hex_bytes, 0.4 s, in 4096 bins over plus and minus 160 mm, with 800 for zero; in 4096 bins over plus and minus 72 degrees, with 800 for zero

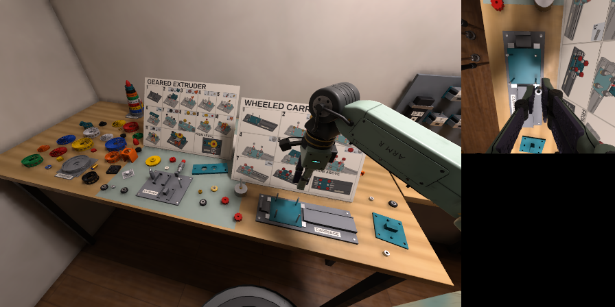R 206 403 340, 0 100 0, 23 0 97, 11. Base. Camera 522, 0 65 76, 100 0 0

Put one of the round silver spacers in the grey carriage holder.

7AA7BC9887FF800815EFF800800800
